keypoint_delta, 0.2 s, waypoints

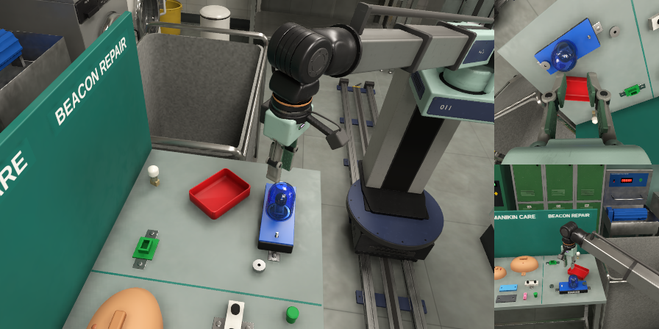R 88 469 504, 0 100 0, -60 0 -80, 30. Camera 651, 4 68 74, 100 -6 0

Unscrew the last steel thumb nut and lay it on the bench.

R512518544518500477482500526
